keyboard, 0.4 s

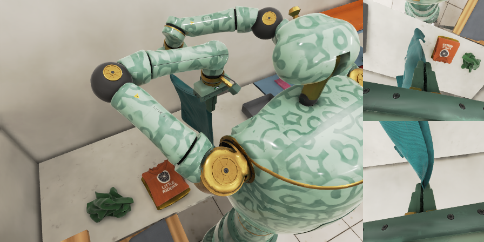R -83 581 803, -18 94 29, -85 0 -53, 3. L 65 582 566, 0 100 1, -85 0 -53, 3. Base. Camera 1914, -5 75 66, 100 6 0

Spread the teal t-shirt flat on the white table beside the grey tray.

R> s1 x3 L> a1 x3 B 10 29 7.5
